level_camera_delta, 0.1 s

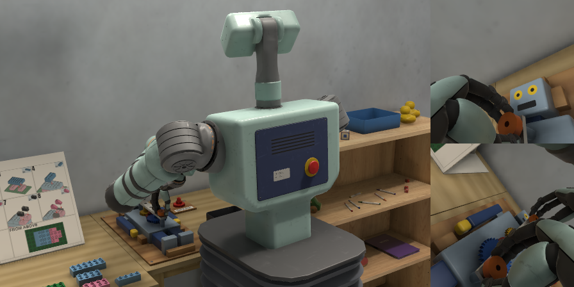R -175 653 1594, 0 100 -1, -69 0 73, 25, tips 13 20 104, 21 58 105, 5 58 105. L -261 654 1738, 1 100 1, 87 0 -49, 20, tips 10 -23 104, 20 -56 105, 5 -55 104. Base. Camera 754, 0 27 96, 100 2 0

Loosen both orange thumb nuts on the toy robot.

R500500501501504500491t501510497i499496498m500496498 L500500500499496501501t501500500i500499500m500499500 B500500500
